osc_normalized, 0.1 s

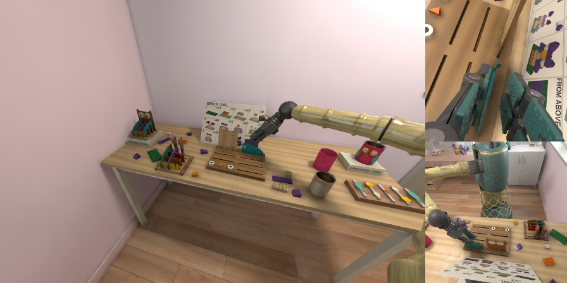R 810 -355 135, 24 52 -82, 90 -43 0, 24. Base. Head -8 33. Camera 139 -13 571, 84 -11 -54, -14 -99 0

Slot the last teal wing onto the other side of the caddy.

[0.001, 0.000, -0.016, 0.000, 0.000, 0.000, 0.57, 0.000, 0.000, 0.000, 0.000, 0.000]
